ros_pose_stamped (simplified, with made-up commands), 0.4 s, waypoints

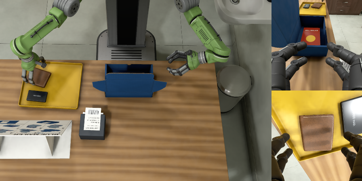R 480 -479 896, 1 0 -100, 94 -35 0, 109, tips 18 -62 147, 18 62 147, -18 62 147, -18 -63 146. L 478 206 972, 0 -89 -47, -100 0 -1, 40, tips 18 28 146, 18 -28 147, -18 -28 147, -18 28 147. Base. Camera 1232 -40 2399, -40 4 -92, 2 100 4
right_pose: {position: {x: 0.4796, y: -0.4789, z: 0.8961}, orientation: {x: 0.821, y: 0.571, z: 0.003, w: 0.001}}
right_gripper: {position: 0.1088}
right_thumb: {thumb_x: 0.0184, thumb_y: -0.0625, thumb_z: 0.1468}
right_index: {index_x: 0.0184, index_y: 0.0623, index_z: 0.1468}
right_middle: {middle_x: -0.0184, middle_y: 0.0624, middle_z: 0.1470}
right_ring: {ring_x: -0.0184, ring_y: -0.0626, ring_z: 0.1465}
left_pose: {position: {x: 0.4783, y: 0.2055, z: 0.9722}, orientation: {x: 0.602, y: -0.608, z: 0.368, w: 0.363}}
left_gripper: {position: 0.0395}
left_thumb: {thumb_x: 0.0184, thumb_y: 0.0277, thumb_z: 0.1465}
left_index: {index_x: 0.0184, index_y: -0.0279, index_z: 0.1466}
left_middle: {middle_x: -0.0184, middle_y: -0.0279, middle_z: 0.1466}
left_ring: {ring_x: -0.0184, ring_y: 0.0280, ring_z: 0.1467}
base: {forward: 0.0000, left: 0.0000, turn_left: 0.000}

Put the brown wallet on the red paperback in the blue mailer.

right_pose: {position: {x: 0.4772, y: -0.4817, z: 0.8414}, orientation: {x: 0.821, y: 0.571, z: 0.002, w: 0.001}}
right_gripper: {position: 0.0912}
right_thumb: {thumb_x: 0.0184, thumb_y: -0.0535, thumb_z: 0.1486}
right_index: {index_x: 0.0184, index_y: 0.0485, index_z: 0.1487}
right_middle: {middle_x: -0.0184, middle_y: 0.0492, middle_z: 0.1489}
right_ring: {ring_x: -0.0184, ring_y: -0.0473, ring_z: 0.1484}
left_pose: {position: {x: 0.4788, y: 0.2046, z: 0.9721}, orientation: {x: 0.602, y: -0.608, z: 0.368, w: 0.363}}
left_thumb: {thumb_x: 0.0184, thumb_y: 0.0276, thumb_z: 0.1469}
left_index: {index_x: 0.0184, index_y: -0.0278, index_z: 0.1465}
left_middle: {middle_x: -0.0184, middle_y: -0.0278, middle_z: 0.1465}
left_ring: {ring_x: -0.0184, ring_y: 0.0284, ring_z: 0.1469}
